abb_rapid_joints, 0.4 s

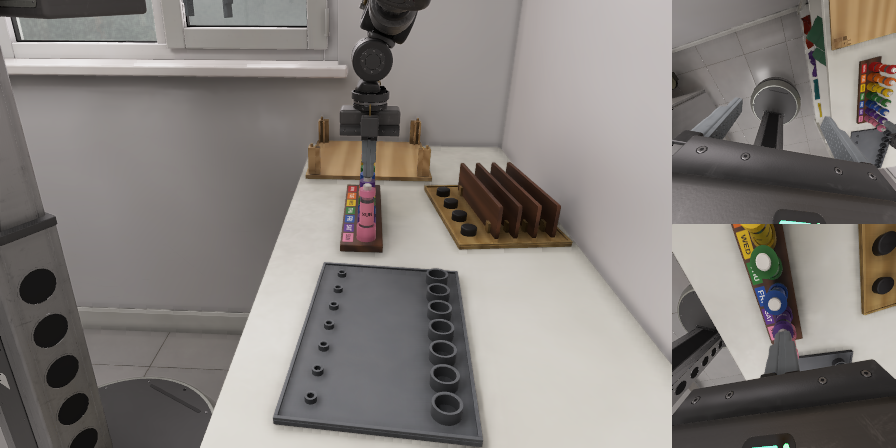R joints 44 69 -69 107 -72 -21 94, 367 -466 145, 0 0 -100, 47 -88 0, 0. L joints 133 -8 -134 106 -32 29 -157, 457 10 418, 0 0 -100, 0 -100 0, 110. Torso joints 908. Camera -478 -911 473, 77 47 -42, 52 -85 0
T_ROB_R: MoveAbsJ [43.8,68.8,-68.7,106.8,-72.5,-20.9,93.8], vmax, fine, tool0;
T_ROB_R: g_MoveTo 0.0;
T_ROB_L: MoveAbsJ [133.0,-7.9,-133.6,106.4,-32.2,29.1,-157.5], vmax, fine, tool0;
T_ROB_L: g_MoveTo 110.0;
Set_torso [907.8];

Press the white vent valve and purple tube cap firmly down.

T_ROB_R: MoveAbsJ [42.0,67.4,-69.2,103.0,-69.4,-21.4,90.4], vmax, fine, tool0;
T_ROB_R: g_MoveTo 0.4;
T_ROB_L: MoveAbsJ [132.8,-8.0,-133.6,106.4,-32.2,28.9,-157.5], vmax, fine, tool0;
